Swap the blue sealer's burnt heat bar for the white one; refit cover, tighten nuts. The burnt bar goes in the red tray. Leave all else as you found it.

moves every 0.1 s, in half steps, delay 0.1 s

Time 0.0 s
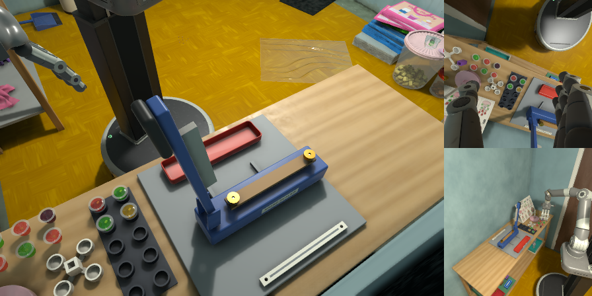C553 R411595345500600500562500579152t500408676i530590678m500590678r470590678e393495437

hold
B502500496
B506500487
B513500474
R498500499 B519499460
B524499449
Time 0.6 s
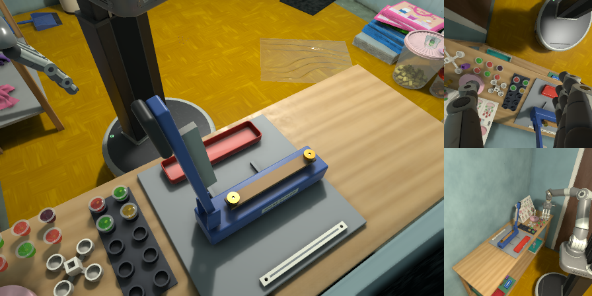C553 R406595343500600500566500575152t500408676i530590678m500590678r470590678e393495436

B528498441
B532498434
R498502499 B535498429
B536498427
R499500502 B535497426
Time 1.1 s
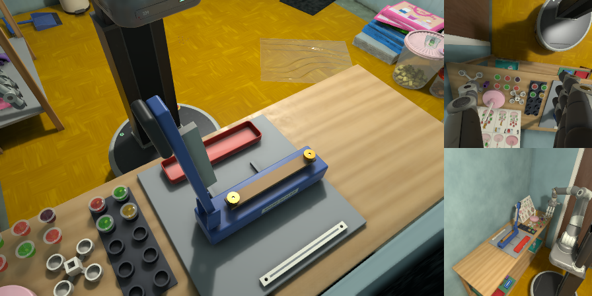C553 R380596338500600500582500557152t500408676i530590678m500590678r470590678e391495432

B534498428
B532498434
B529498440
R500500500 B525498449
R500500500 B519499462
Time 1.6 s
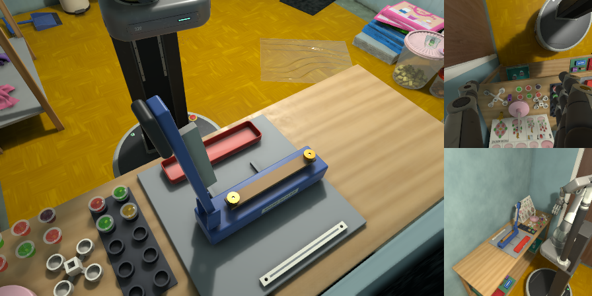C553 R354596341500600500594500534152t500408676i530590678m500590678r470590678e388495429

B513499474
B507499485
R503498499
hold
hold
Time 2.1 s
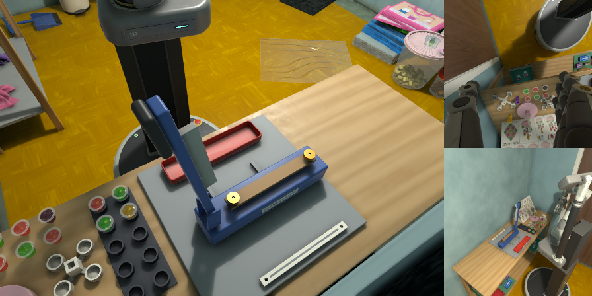C553 R347595342500600500596500527152t500408676i530590678m500590678r470590678e387495427

hold
hold
R522504502 B500500500
R550508503
R573510503
R588514505
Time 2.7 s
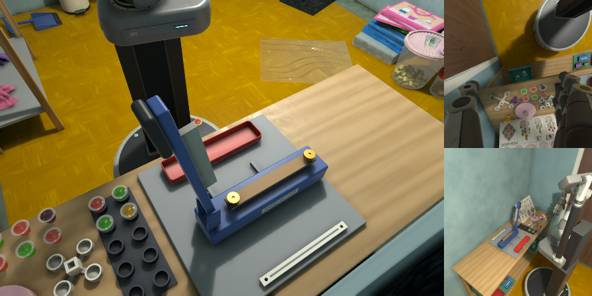C553 R352597342500600500596500527152t500408676i530590678m500590678r470590678e389494427

R597516506500494500500
R600516505500488500500
R603516505498484499500e535480508
R603518505497482501500e532482508
R602518506499480502500
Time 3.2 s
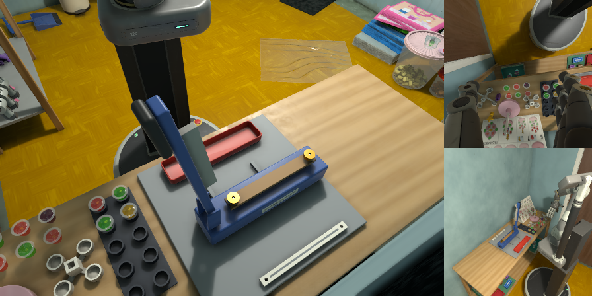C553 R379601343499600499594501535152t500408676i530590678m500590678r470590678e401486429

R603518505499478502500
R603518505498478499500
R602518506498478499500
R602516506497478501500
R603516505497478501500
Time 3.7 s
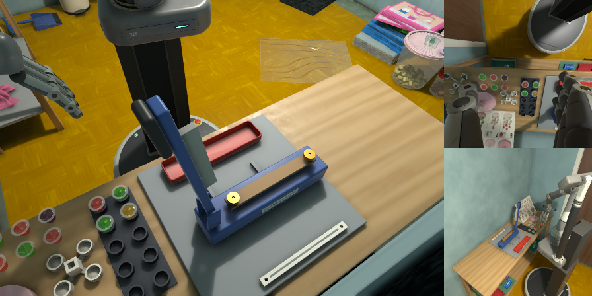C553 R407606345498600498585503553152t500408676i530590678m500590678r470590678e411482429

R603518505500478500500
R600518505500478500500e512500481
R601518504497478501500
R602518506497478501500
R605518506498480499500
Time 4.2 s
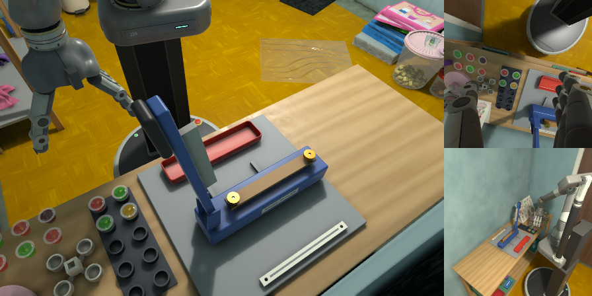C553 R435611347496600495572506569152t500408676i530590678m500590678r470590678e418480425

R603518505498480499500
R600518505500478500500
R602518506499478502500
R603518505497478501500
R603516505498478499500
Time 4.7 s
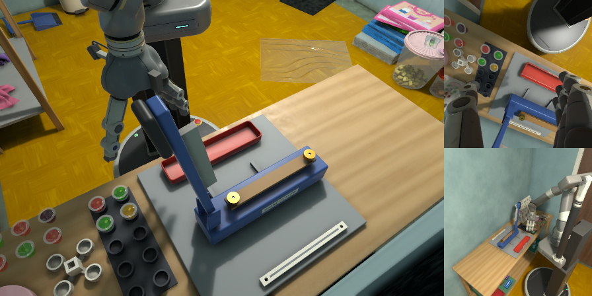C553 R463616348496600494556508582152t500408676i530590678m500590678r470590678e423482414

R600516505498478499500
R600518505497478501500
R603518505497478501500e536526438
R603516505499480502500
R598516502500486500500
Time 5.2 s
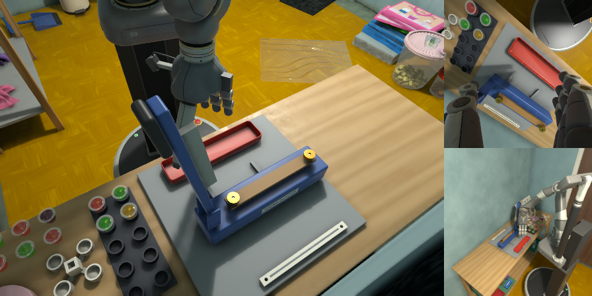C553 R492621350496600491538510592152t500408676i530590678m500590678r470590678e432487398

R592516500498492499500
R582514497498496499500
R568510493
R550506484
R537502478
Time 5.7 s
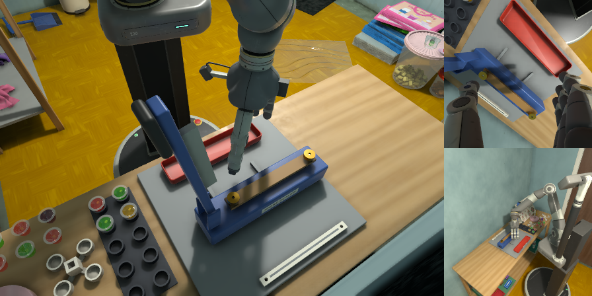C553 R516625349496599490531510595152t500408676i530590678m500590678r470590678e446495385

R523500479
R513500482
hold
hold
R498500499
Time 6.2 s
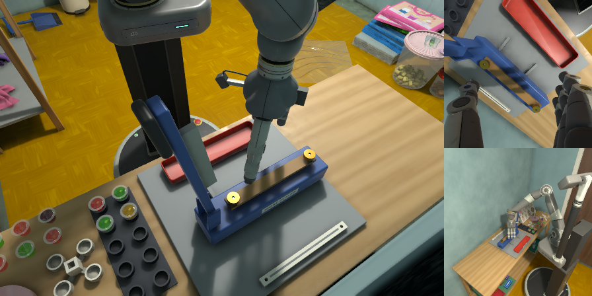C553 R522625345497599490531510595152t500408676i530590678m500590678r470590678e450499381

hold
hold
hold
hold
R496516502
R491534504
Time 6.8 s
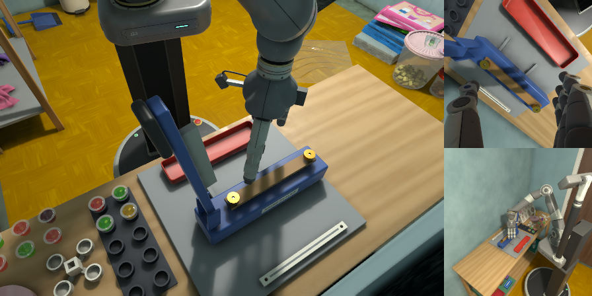C553 R522626345497599490531511595152t500408676i530590678m500590678r470590678e449499381

R488546504e501520479
R488550504
R489546503
R493540503
R496532502
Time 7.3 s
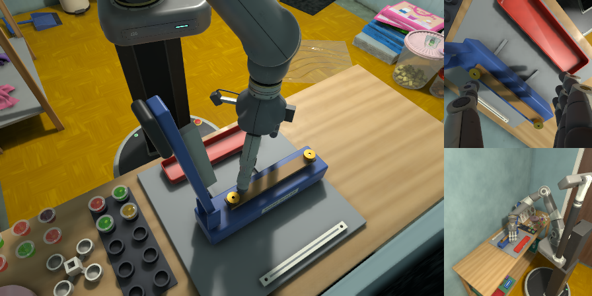C553 R519638345497599490531510595152t500408676i530590678m500590678r470590678e451503376

R497524501
R498516499
R499512502
R489508507
R475506513
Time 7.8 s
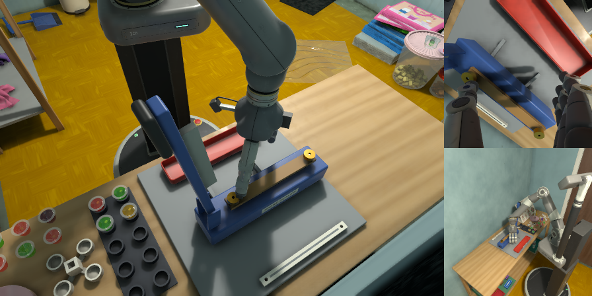C553 R518643346497599489530512595152t500406675i530590678m500590678r470590678e453506374

R466506509t500502501
R462506497
R467506484t500502501
R474506474t500502501
R487506468t500503501
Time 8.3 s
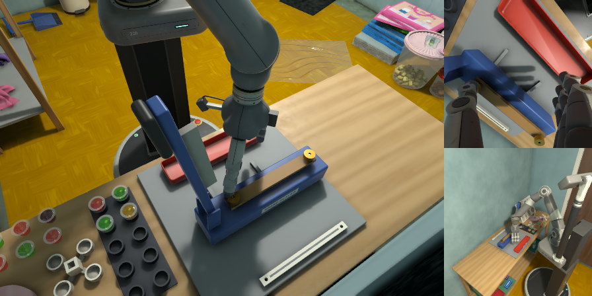C553 R511643346496599488530513595152t500406675i530590678m500590678r470590678e449503377

R499506467
R513506471t500503501
R524506477
R532504489t500503502e506522483
R533502504e508518486
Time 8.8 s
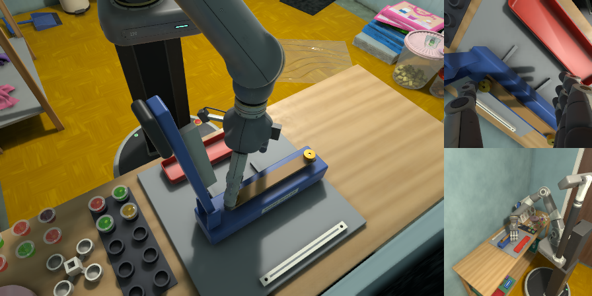C553 R513643338496599489532512594152t500406675i530590678m500590678r470590678e449506374

R530500516
R524500526t500506503
R512502533t500507503
R498502537t500508504
R484502533t500509504
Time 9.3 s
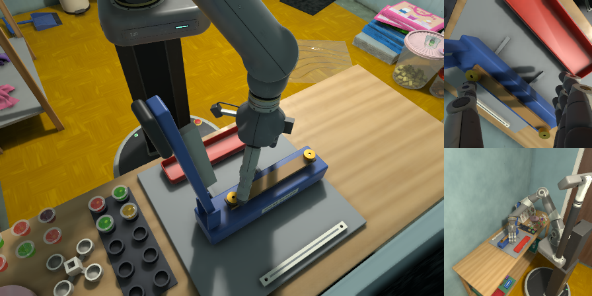C553 R519643342497599489531512595152t500404674i530590678m500590678r470590678e452507373

R473502525t500509504
R465504511t500508503
R463506498
R465508485
R472508473
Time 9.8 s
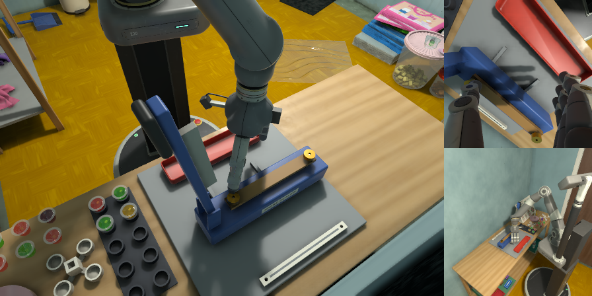C553 R513642347497599487529513595152t500412678i530590678m500590678r470590678e450503377

R486508466t500499500
R498510461t500497499
R515510465t500496499
R526508476t500498499
R533506492t500499500
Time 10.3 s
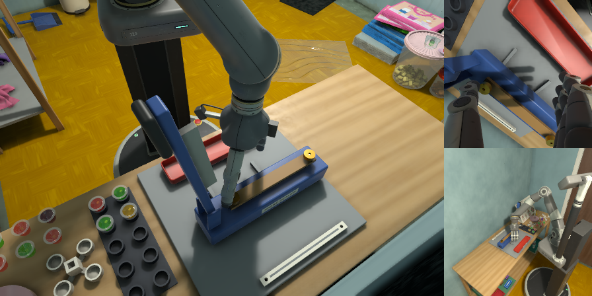C553 R511643339496599488532513594152t500407676i530590678m500590678r470590678e448505375

R533504504t500501500
R530502516t500503501
R522500525t500505502
R511500532t500507503
R500502535t500508503e495494504
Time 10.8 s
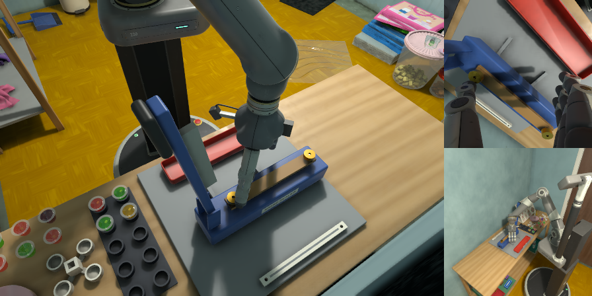C553 R519643342497599489531511594152t500403674i530590678m500590678r470590678e452507373

R486502531t500509504e486492503
R473502525
R467504512t500508504
R463506498
R466506486t500505502
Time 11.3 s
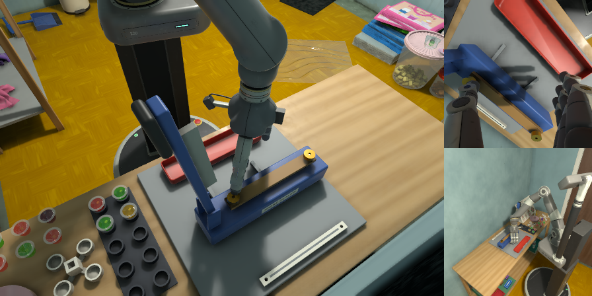C553 R514642347497599488529513595152t500409677i530590678m500590678r470590678e451504376

R471508478
R484508481t500501500
R493510489t500498499
Rt500497499
Rt500497499
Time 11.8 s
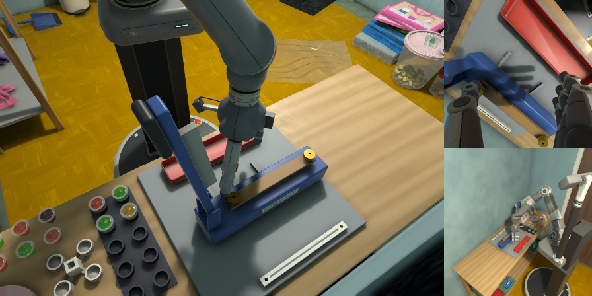C553 R509642345496599487531513594152t500411677i530590678m500590678r470590678e448503377

Rt500497499
hold
hold
R505504484t500499500
R509502470
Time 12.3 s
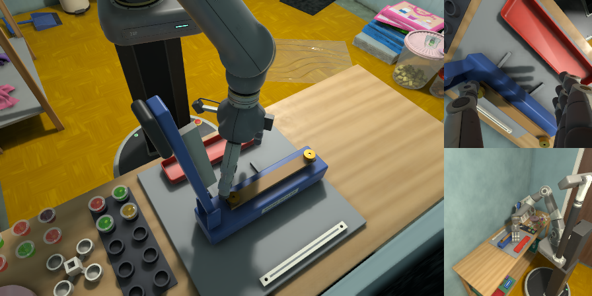C553 R509643344496599488532512594152t500408676i530590678m500590678r470590678e447503376

R519504469
R527504479
R533502492
R534500502t500504502
R531500514t500505502
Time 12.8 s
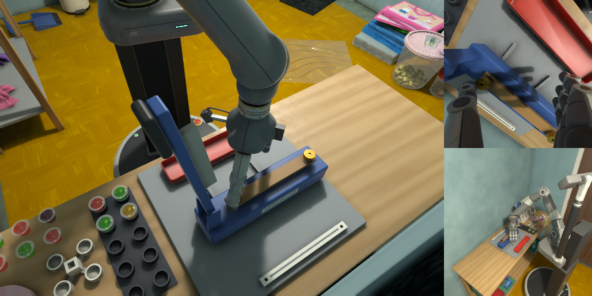C553 R515643338496599489532511594152t500403674i530590678m500590678r470590678e449507373

R522500525t500506502
R509500534t500507503
R497500536t500508503
R483502532t500508504
R473504525t500508504
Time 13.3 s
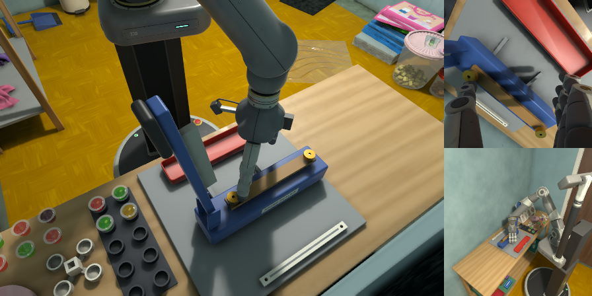C553 R519643344497599489530512595152t500404674i530590678m500590678r470590678e453506374

R465504511t500508503e473496502
R463506498
R467508484
R474508474t500501501
R483510466t500499500
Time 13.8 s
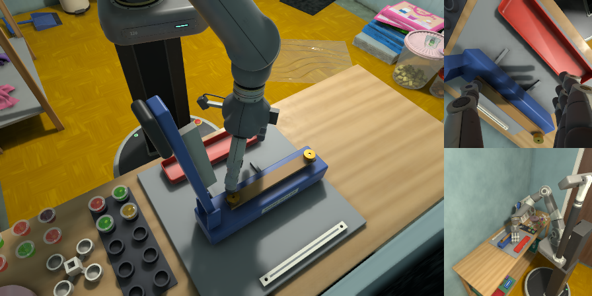C553 R511642346496599487530514595152t500413678i530590678m500590678r470590678e449503377

R495510462t500497499
R516510467t500497499
R525506478t500498500
R518492490
R508478498t500502501
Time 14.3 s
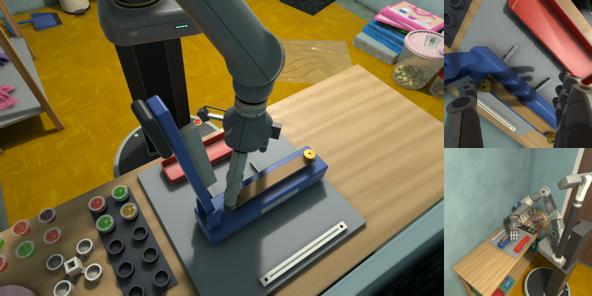C553 R512643339496599488531512594152t500406675i530590678m500590678r470590678e448506374

R510466504t500503501
R519462512t500501500
R543472526t500499499
R568488542
R582498550e551510497
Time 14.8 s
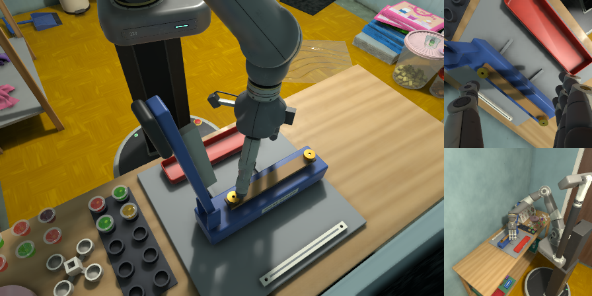C553 R520635343497599490531510595152t500408676i530590678m500590678r470590678e450503377

R587500554e557514495
R586500555e561514500
R587500556e563514501
R584500554e562516503
R579500551e560516506
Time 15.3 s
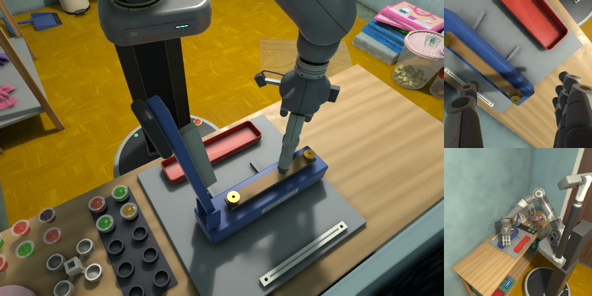C553 R541635356497599490531511594152t500407676i530590678m500590678r470590678e466506376

R571500544e552518507
R561500538
R549500530
R540500527
R530500521
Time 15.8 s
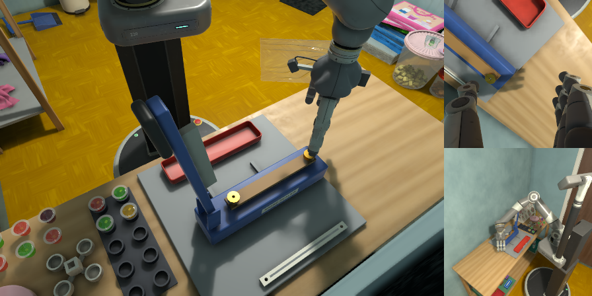C553 R561635369496599490531511594152t500407676i530590678m500590678r470590678e480511378

R520500513
hold
R502500501
hold
hold
hold
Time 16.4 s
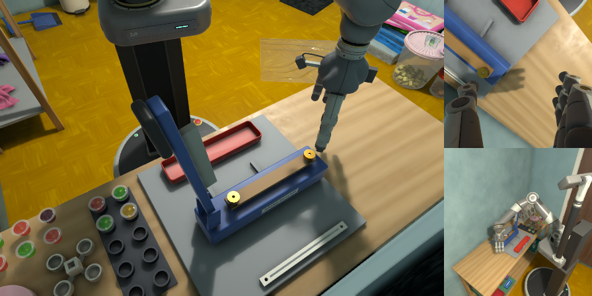C553 R565635371497599490531510595152t500407676i530590678m500590678r470590678e484512379

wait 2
R502516513
R501532524
R502536520
R500530507
R499522502
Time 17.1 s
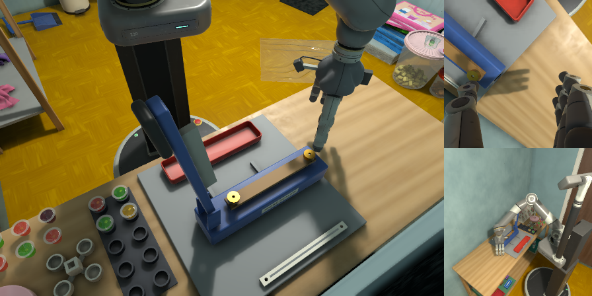C553 R565640375497599490531511595152t500407676i530590678m500590678r470590678e487514379

R498514503
R488508509
R475506513t500502501
R466504509503500499500t500503502
R463504498
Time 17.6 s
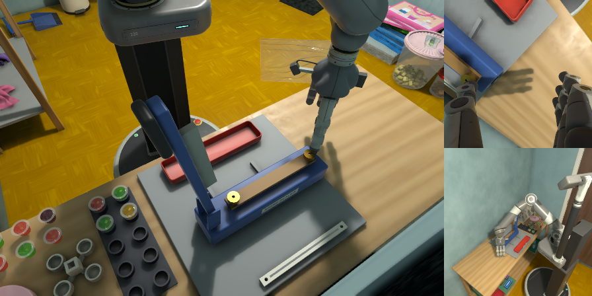C553 R563643376497599488530512595152t500405675i530590678m500590678r470590678e487514380

R468504483t500503502e471500482
R475506473t500503501
R488506467
R499506464
R513506468
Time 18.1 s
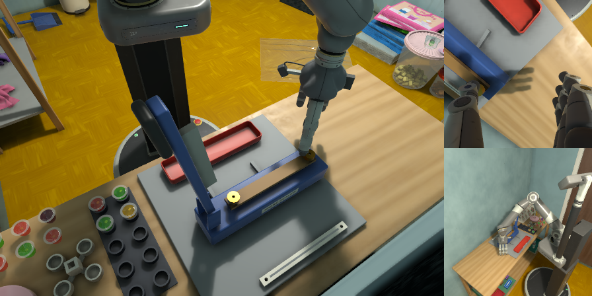C553 R557643374497599488530513594152t500408676i530590678m500590678r470590678e482512378

R524506477
R532504489t500501501
R534504502
R530502516t500504502
R522502525
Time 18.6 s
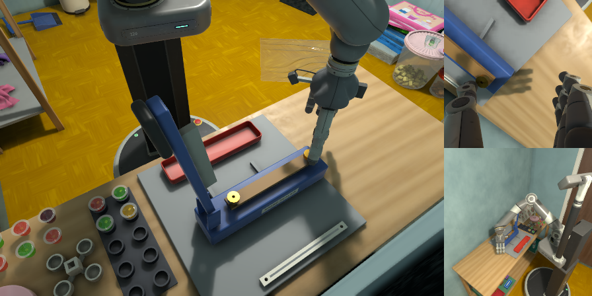C553 R562643368496599489531512594152t500404675i530590678m500590678r470590678e485516377

R509500531t500506503
R497502536t500507503
R484502533t500508504
R474502524t500509504
R465504511
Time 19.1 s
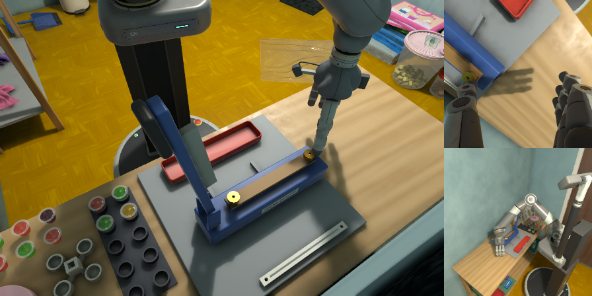C553 R565643375497599488529512595152t500405675i530590678m500590678r470590678e488515379

R463504498
R467506484
R475506473t500503501e471508478
R486508466t500501500
R498510461t500498499
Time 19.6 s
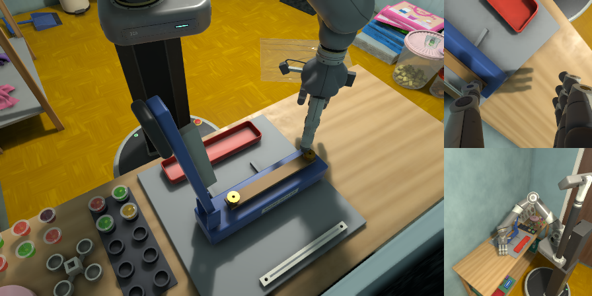C553 R557642375497599487530513595152t500413678i530590678m500590678r470590678e483511379

R513510463t500496498
R527508475t500497499
R532506489t500498499
R533504504
R528502515t500502501
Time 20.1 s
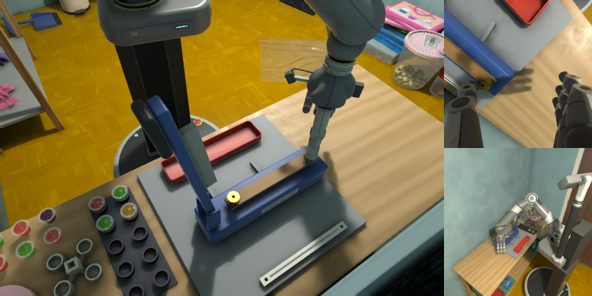C553 R561643368496599488531512594152t500406675i530590678m500590678r470590678e484515377

R522502525t500504502
R511502532
R500502535t500507503
R486502531t500508504
R474502524t500509504
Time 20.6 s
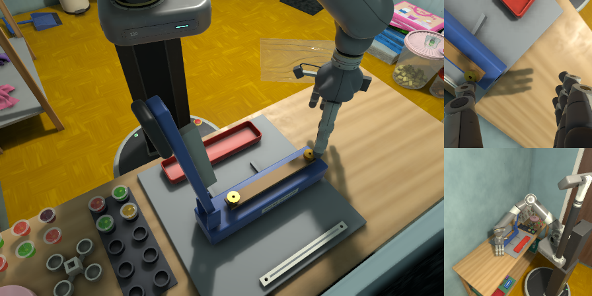C553 R565643374497599489530512595152t500403674i530590678m500590678r470590678e488515379

R467504512t500509504
R465504500t500508504
R469506486t500508503
R474506474
R485508467t500505502
